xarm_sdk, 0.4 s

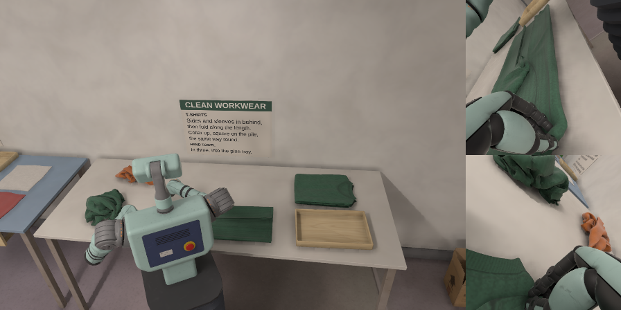R 606 -39 14, 0 0 -100, 82 58 0, 0, tips 13 26 104, 17 37 104, 4 38 104. L 406 65 15, 0 0 -100, 0 100 0, 5, tips 12 -35 105, 18 -56 105, 4 -51 105. Base. Camera -1125 68 1449, 79 -26 -55, -34 -94 -6
right.set_servo_cartesian([606.0, -39.0, 14.3, -180.0, 0.2, 125.2])
right.set_gripper_position(0)
right.move_thumb(13.3, 26.2, 103.5)
right.move_index(17.4, 36.7, 103.5)
right.move_middle(3.7, 38.2, 103.5)
left.set_servo_cartesian([406.3, 64.6, 14.9, -179.8, 0.3, 180.0])
left.set_gripper_position(53)
left.move_thumb(12.3, -35.4, 105.3)
left.move_index(17.5, -55.5, 105.4)
left.move_middle(3.7, -50.6, 105.3)
base.move(0.0, 0.0, 0.0)

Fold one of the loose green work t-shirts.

right.set_servo_cartesian([606.5, -39.2, 12.1, -180.1, 0.2, 125.1])
right.set_gripper_position(3)
right.move_thumb(18.3, 65.3, 81.5)
right.move_index(13.3, 13.5, 87.4)
right.move_middle(5.6, 24.4, 95.8)
left.set_servo_cartesian([406.3, 65.5, 11.4, -180.1, 0.1, 179.9])
left.set_gripper_position(0)
left.move_thumb(19.4, -78.6, 77.6)
left.move_index(16.6, -26.0, 91.3)
left.move_middle(4.7, -33.9, 97.4)
